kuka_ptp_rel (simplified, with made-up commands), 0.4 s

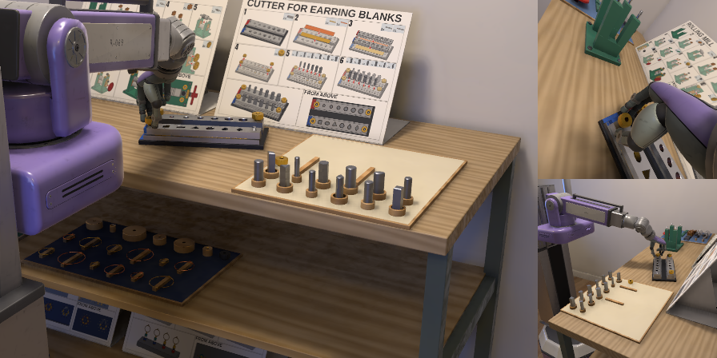R joints -8 79 51 33 -55 -60, 623 180 54, 2 1 -100, 58 81 2, 30, tips 15 24 122, 24 69 123, 7 70 123, -8 31 78, -18 32 70. Torso joints 702. Base. Camera -864 -854 626, 83 42 -37, 45 -89 1

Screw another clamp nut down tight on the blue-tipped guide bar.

PTP_REL {A1 0.97, A2 1.51, A3 90.5, A4 2.46, A5 -30.08, A6 -37.62}
GRIP(30.5)
